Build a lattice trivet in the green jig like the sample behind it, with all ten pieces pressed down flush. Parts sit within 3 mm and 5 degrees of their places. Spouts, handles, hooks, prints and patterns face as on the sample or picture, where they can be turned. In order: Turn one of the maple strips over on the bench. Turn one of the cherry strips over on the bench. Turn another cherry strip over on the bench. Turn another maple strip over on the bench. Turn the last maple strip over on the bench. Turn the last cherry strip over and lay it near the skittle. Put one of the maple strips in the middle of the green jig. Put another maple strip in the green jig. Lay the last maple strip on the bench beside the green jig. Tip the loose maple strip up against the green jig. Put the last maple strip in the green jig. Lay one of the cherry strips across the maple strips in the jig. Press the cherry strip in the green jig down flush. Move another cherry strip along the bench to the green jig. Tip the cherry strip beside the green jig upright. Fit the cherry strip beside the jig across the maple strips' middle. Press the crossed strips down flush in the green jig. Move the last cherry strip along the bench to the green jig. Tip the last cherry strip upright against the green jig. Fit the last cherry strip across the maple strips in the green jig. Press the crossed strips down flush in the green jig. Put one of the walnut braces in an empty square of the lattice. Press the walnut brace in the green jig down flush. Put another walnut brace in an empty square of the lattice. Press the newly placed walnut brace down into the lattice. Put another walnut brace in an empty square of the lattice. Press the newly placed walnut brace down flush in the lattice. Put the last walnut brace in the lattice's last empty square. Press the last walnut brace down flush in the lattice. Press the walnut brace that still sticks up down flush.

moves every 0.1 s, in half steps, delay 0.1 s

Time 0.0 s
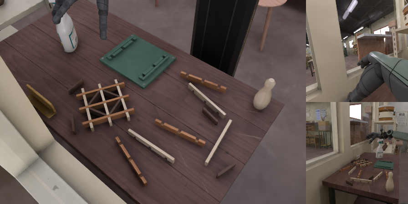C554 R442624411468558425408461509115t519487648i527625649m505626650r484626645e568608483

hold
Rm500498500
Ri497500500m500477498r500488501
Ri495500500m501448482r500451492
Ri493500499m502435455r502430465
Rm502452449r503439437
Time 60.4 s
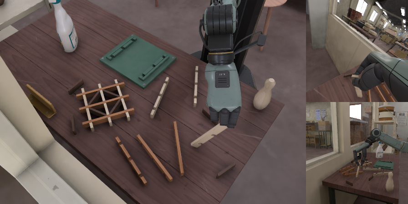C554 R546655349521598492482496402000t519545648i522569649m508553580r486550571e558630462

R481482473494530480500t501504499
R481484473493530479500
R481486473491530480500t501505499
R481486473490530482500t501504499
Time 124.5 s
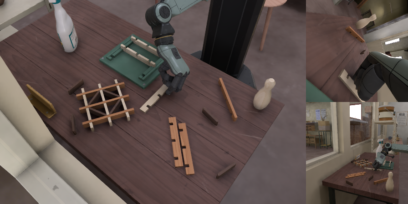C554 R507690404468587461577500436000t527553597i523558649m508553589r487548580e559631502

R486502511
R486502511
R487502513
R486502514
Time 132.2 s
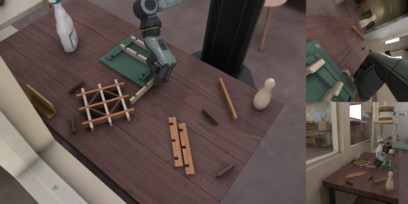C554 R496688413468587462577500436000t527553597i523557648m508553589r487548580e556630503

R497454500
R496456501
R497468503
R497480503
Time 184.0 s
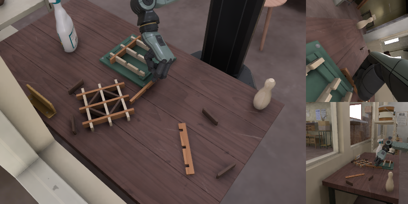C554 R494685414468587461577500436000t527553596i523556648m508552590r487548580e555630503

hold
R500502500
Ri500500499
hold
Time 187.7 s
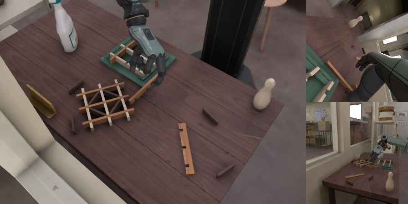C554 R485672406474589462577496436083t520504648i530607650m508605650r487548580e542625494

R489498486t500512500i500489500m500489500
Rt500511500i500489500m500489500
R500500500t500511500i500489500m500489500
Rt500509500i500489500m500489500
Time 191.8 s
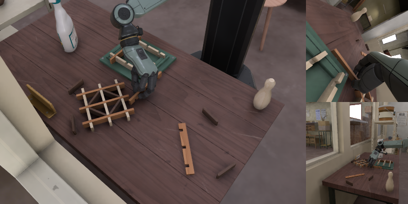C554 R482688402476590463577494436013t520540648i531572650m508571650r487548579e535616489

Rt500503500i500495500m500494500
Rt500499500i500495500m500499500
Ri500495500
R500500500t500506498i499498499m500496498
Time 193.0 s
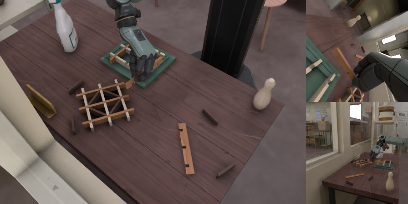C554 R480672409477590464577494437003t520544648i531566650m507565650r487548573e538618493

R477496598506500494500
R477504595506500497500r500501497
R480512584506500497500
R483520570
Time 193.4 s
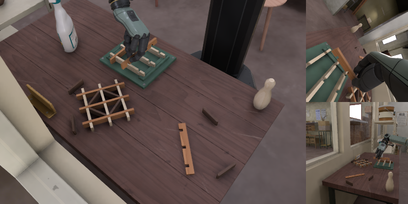C554 R475670430479592466577494437003t520544648i531566650m507565650r487550570e538620501

R489524543m500484491r500502498
R497524517
R500514503503500500500
R501506499
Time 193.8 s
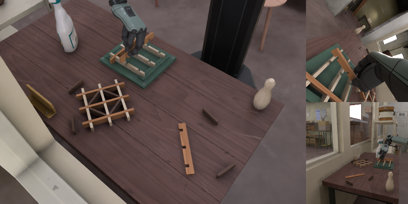C554 R473674440480592467577494437002t520544648i531565650m509565650r487552567e538620504

hold
hold
hold
hold
hold
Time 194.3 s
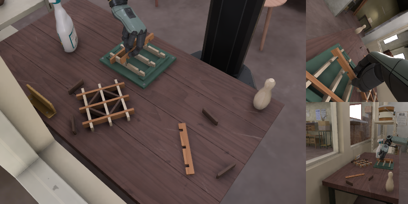C554 R473675440480593468577494436002t520543648i531565650m509565650r487552567e538620504

R499512501493494504500
R500524503487488510500
R500520503489490509500
R500510500
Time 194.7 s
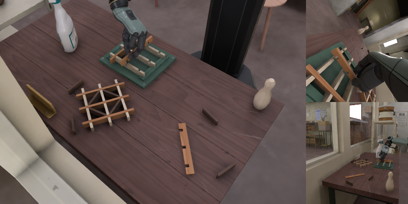C554 R473678440478590462581494441002t520543648i531565650m509565650r487552567e538620505

R500508500
R500510500
R500510500
R500508500
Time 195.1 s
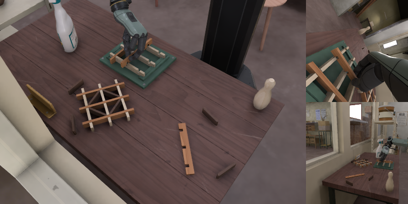C554 R473680440478589460581494442002t520543648i531565650m509565650r487552567e538621505

R500508500
R500510500
R500510500
R500510500
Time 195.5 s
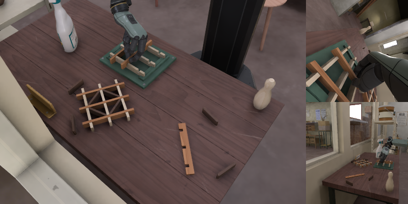C554 R473683440478589460581494442002t520543648i531565650m509565650r487552567e538620505

R500510500
R500508500
R500506500
hold
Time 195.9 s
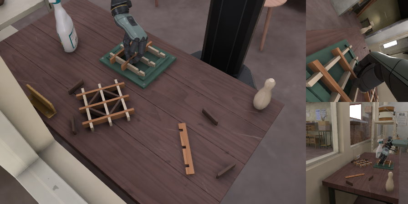C554 R473685440478589460581494442002t520543648i531565650m509565650r487552567e537620505

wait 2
Rt501516495i498492497m498492496
R500498500t499500500i500499500m500499500
Rt500499500i500501500m500501500
hold
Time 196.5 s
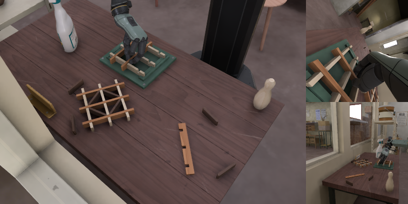C554 R473685440478589460581494442004t520542649i531566650m508565650r487552567e537620505

Rt500500499i500501499m500501499
R500498500i500501500
R500486500t500497500i500504500m500503500
R500476500t500497500m500504500
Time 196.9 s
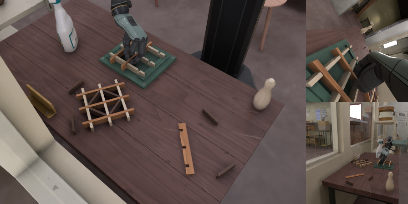C554 R473684440478589460581494442008t520541648i531568650m509567650r487552567e537620505

R500472500i500502500m500503500
R500472500t499500500i500501500m500504500r500498505
R501484501t500502500m499502500r500496508
R500496500r500497509
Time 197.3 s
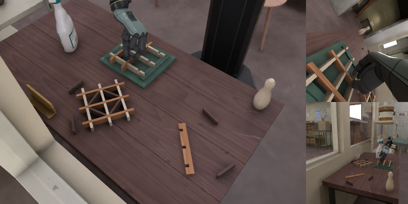C554 R472679440478589460581494442014t520538648i531571650m509571650r487552568e538621505

Rt500502500r500499507
Rr500500505
R503500500501500499500i500499500m500498500
R503498503510502493500t500503500i500495500m500495500r500500502
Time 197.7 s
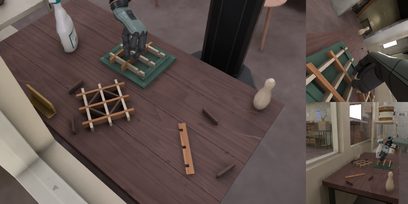C554 R472678440478589460581494442012t520540648i531571650m508572650r487549578e538621505

R504498504520502488500t500504500m500495500
R506498506524502484500i500495500m500495500
R506498506527502481500t499503500i500495500m500495500
R504498504528504480500t499503500i500495500m500495500
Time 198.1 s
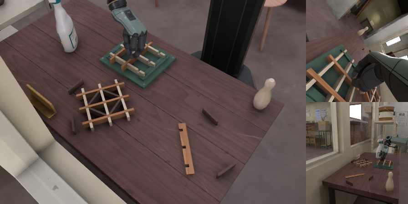C554 R474678441485595472580495440004t520544648i531566650m508567650r487549580e535619503

R506502506528504480500t500503501
R504506504524502484500t500504501
R503510503517502488500t500504500
R501514501t501508497i499496499m500496498r500500499
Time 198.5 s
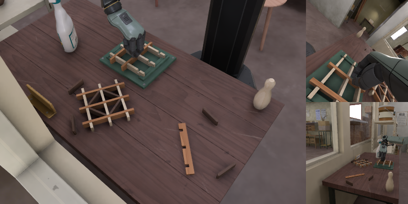C554 R475679443498600492578496437000t519547649i531562650m508562650r487549580e528614497

R501516501501500499500t501512496i498494498m499494497r500500497
R501514501t502516494i498492497m499492496r500500496
R501518501t501513495i498494497m499494497
R500526503t501503499i500499499m500498499r500500497
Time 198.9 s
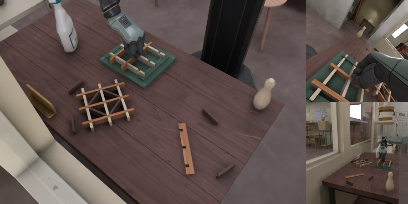C554 R476681444501600495577496437000t519550648i531560650m508561649r487549577e526613496

R500532503t501501500m500499500r500500497
R499538504t501502499r500500497
R500544506t500502499i500501501m500499500r500501497
hold
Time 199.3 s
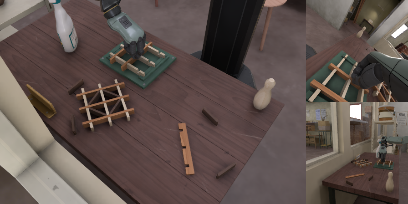C554 R476681443502600495577495437000t519549649i531559649m508561650r487549574e525612496

Rr500501500
hold
hold
R500524506t500502499i501504501m500501500r500500501
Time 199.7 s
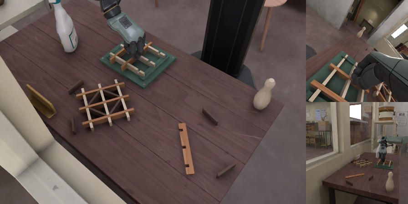C554 R476681443502600495577495437000t519548648i530559649m508560650r487550572e525612496

R500504506t500496500i502509502m500507500r500499503
R500496506t500489500i503515501m500513500r500499506
R500486503t500487500i502513501m500513500r500499506
R503472500i500513500m500510500
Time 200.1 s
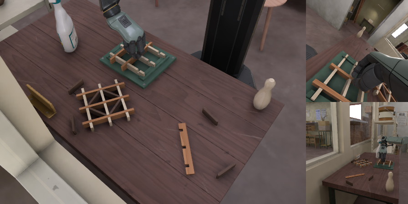C554 R476680444502600496577496437008t519542648i532569650m508569650r487549577e526614496

R503464500i499506500
R500472500t501499501i498502500
R500482500
hold
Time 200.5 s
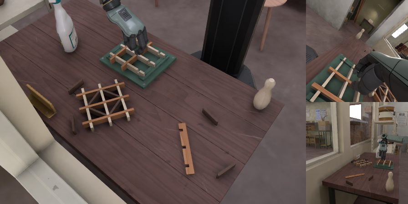C554 R476674444501600495577497437022t519535649i531577650m508577650r487549579e527614497

R500498500
hold
hold
hold
R500500500t500495501i500507502m500496497
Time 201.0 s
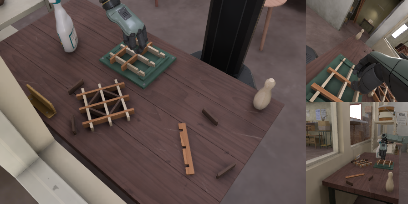C554 R476673444501600495577496437022t519536649i530576650m508577650r487549579e527614497

Rt499481502i497523503m499482483
Rt500464501i494537501m499476463
Rt500459498i490539497m500484453
Rt501470496i493527495m501496462
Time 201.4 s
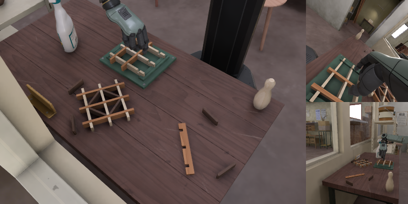C554 R476673444501600495577496437051t519510651i526606653m506555622r487549579e527614497

Rt500484496i495513496m501500479
Rt500494498m501499490
Rm500498495
hold
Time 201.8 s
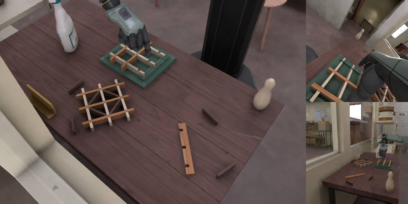C554 R476673444501600495577496437082t519488647i520625648m508553591r487549579e527614497

hold
hold
R506500489501502499500t500508502i500491502
R512500473501504499500t500512502i500487502
R521502456503514497500t500514501i500485501
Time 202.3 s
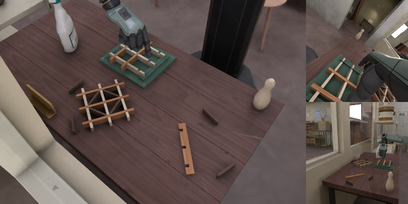C554 R477673443501600496577496436080t519488648i520623649m508552589r487549579e527614496

R526502445504526496500t500512500i500488500
R526502445504534496500t500509500i500490500
R522500452504536496500t500509500i500490495
R519502457503538494500t500509496i500489489
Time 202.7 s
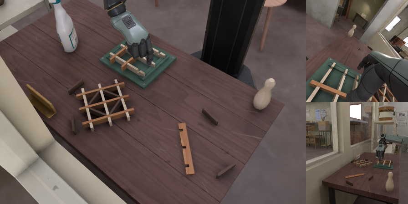C554 R482673432504600499565497424055t519505649i520606650m508552589r487549579e531616494

R518502456503538494500t501511488i502490484
R518502456503536494500t502510484i502491486
R519502457501536493500t502508484i502491491
R519500457501538493500t502507490i501496496
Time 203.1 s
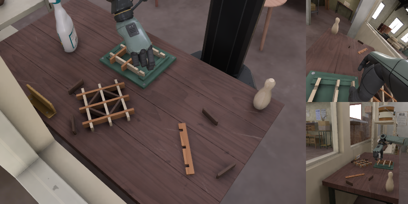C554 R486674423508600501541497409034t521518639i522591634m508552589r487549579e537618494

R519502457501536493500i500498499
R519500457501536493500i500498500
R521502456500536492500i500497500
R519502457498536493500t499501500
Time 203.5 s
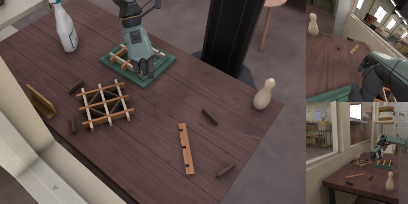C554 R491674413514599500513498401025t523525629i522586630m508552589r487549579e543620494

R519502460498536493500t500502500i500499500
R521502459498538493500t500503499i500498499m500500499
R521502459498538493500t500501500i500500501m501500500
R521500459497536494500t500501500i500499500
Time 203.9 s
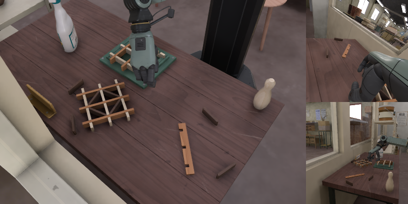C554 R496674403520598495485498401022t522527629i523583630m508552589r487549579e548622494

R521502459497536494500t500501500i500501500m500500501
R519502457496536493500t500501500
R521502459496536493500
R522502460496536493500
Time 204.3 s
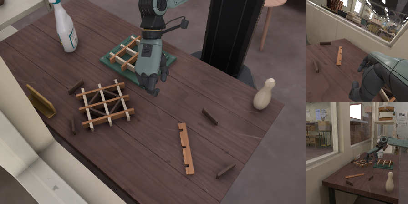C554 R500675394522597487458498409020t522529628i523583630m508552590r487549579e553623494

R521502459494536494500
R521500459494536494500
R521502459494538494500
R521502459494538494500
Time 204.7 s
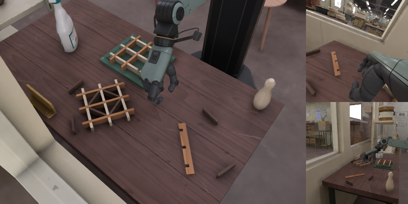C554 R505675384522595478434498425020t522529628i523584630m508552590r487549579e558624493

R524502459494536494500
R524502459493536496500
R522504460493536496500
R521506459493538496500
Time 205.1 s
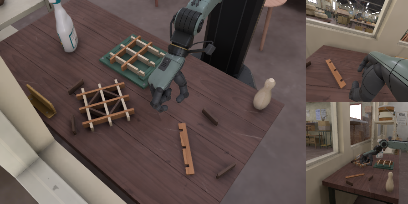C554 R510676374519593468416498446020t522529628i523584630m508552590r487549579e561623490

R522508457491538497500
R525508457491536497500
R524514459493536499500
R522528457493532499500
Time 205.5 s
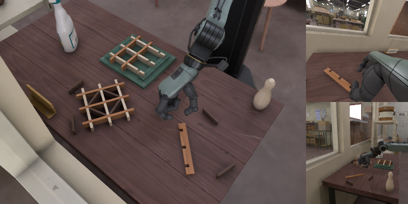C554 R514677365511590458404498472020t522529628i523584630m508552590r487549579e563621483

R521544462494526497500
R512542479497516500500
R504532493
R500518503
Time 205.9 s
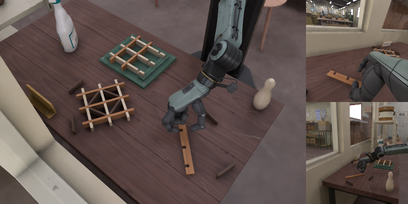C554 R518685357502588453400498491020t522529628i523584630m508552590r487549579e565617472

hold
hold
hold
R499506499
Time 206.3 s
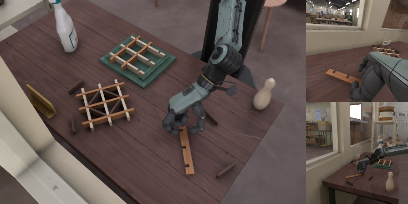C554 R518687357502588453400498491020t522529628i523584630m508552590r487549579e565617471

R500514500
R500524500
R501530499
R501526499
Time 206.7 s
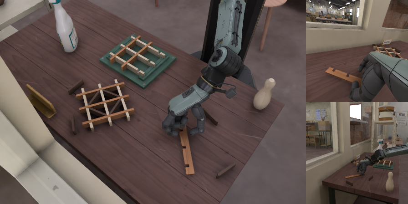C554 R518690357502588453400498491020t522529628i523584630m508552590r487549579e564616470

R500518500
R499508501
R500502500
hold
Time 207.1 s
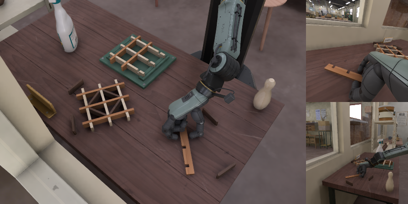C554 R518695357502588453400498491020t522529628i523584630m508552590r487549579e564615468

hold
Rt500501500i500499500
R500502500t500505500i501495500
hold
Ri501495500
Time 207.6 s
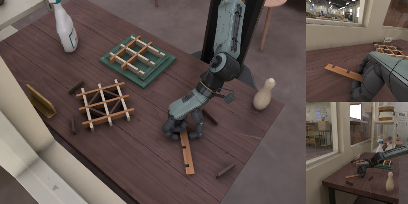C554 R518695357502588453400498491016t522531629i523581630m508552590r487548579e564615468

Ri500496500
Rt500501500i500496500
Rt500502500i500496500
Rt500503500i501496500
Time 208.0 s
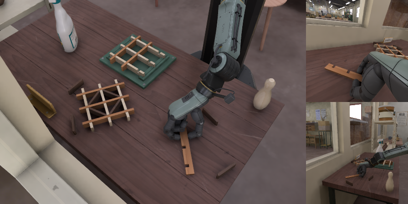C554 R518695357502588453400498491010t522534629i524576630m508552590r487548579e564615468

Rt499500500i500498500
Rt500501499i500499499m500500499
Rt500503498i500497498m500500496r500500497
hold
R500498500t500504499i500496499m500500496r500500496
R499494501t500503499m500500496r500500497
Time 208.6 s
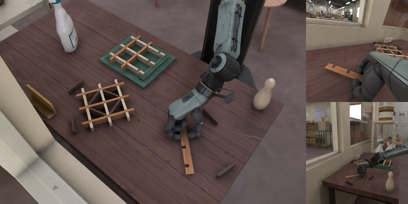C554 R518695357502588453400498491008t523536628i524575630m508552586r487549577e564615468

R499494504t500501500i500498500m500500496r500500497
R497494509m500500496r500501497
R495496520499502499500
R490498530499506499500t500502500i500497499m500500499
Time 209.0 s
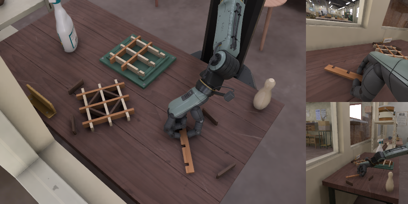C554 R518694358502588453400498491008t522536629i524574631m508552581r487549573e564616470

R489498540500514500500
R488498547500520500500
R488500552500524500500
R487502554500528500500
